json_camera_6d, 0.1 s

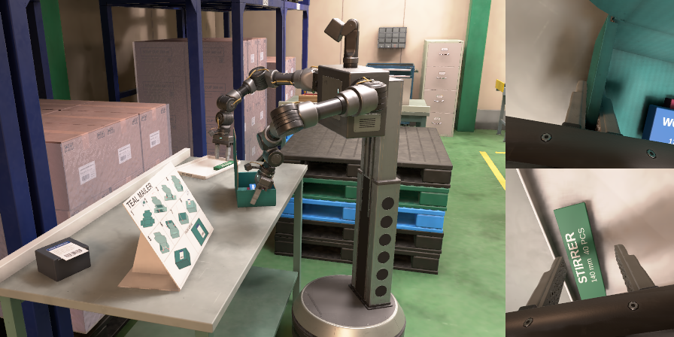R -162 -58 2491, -7 98 19, -81 -17 57, 61. L 1 134 1963, -39 89 24, -8 -30 95, 9. Base. Camera 1589, -1 -95 -30
{"right": {"position": [-0.162, -0.058, 2.491], "rotation": [-0.585, 0.112, -0.803, -0.807, -0.169, 0.565], "gripper": 0.061}, "left": {"position": [0.001, 0.134, 1.963], "rotation": [-0.915, -0.356, -0.190, -0.082, -0.296, 0.952], "gripper": 0.009}, "base": [0.000, 0.000, 0.000]}

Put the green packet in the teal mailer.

{"right": {"position": [-0.153, -0.050, 2.494], "rotation": [-0.579, 0.113, -0.808, -0.812, -0.167, 0.559], "gripper": 0.058}, "left": {"position": [0.002, 0.134, 1.963], "rotation": [-0.915, -0.355, -0.189, -0.083, -0.293, 0.952], "gripper": 0.007}, "base": [0.000, 0.000, 0.000]}
